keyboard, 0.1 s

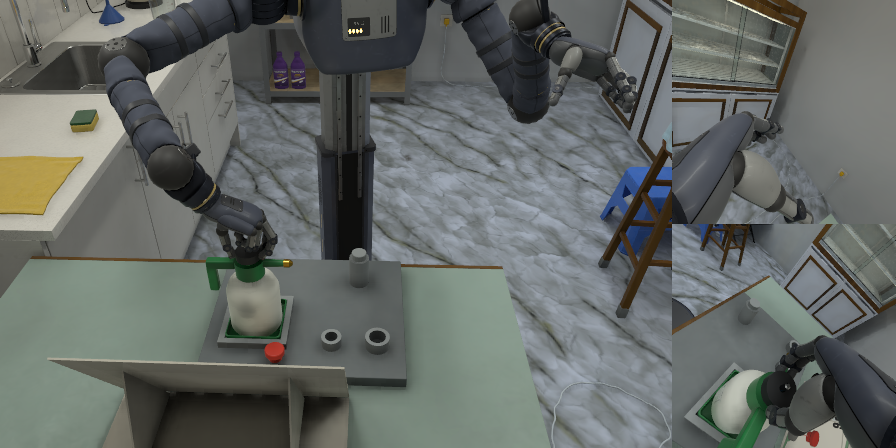R -177 682 847, 0 100 0, 100 0 8, 40, tips 14 19 124, 24 73 125, 6 74 125, -10 40 59, -21 39 53. L 419 418 911, -17 52 -84, -96 12 27, 96, tips 15 12 123, 21 -106 124, 4 -106 125, -13 -107 122, -28 -104 102. Base. Camera 899, -1 59 81, 100 2 0

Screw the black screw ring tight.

R> e10 x15 thumb 1 1 -1 index 0 -1 -1
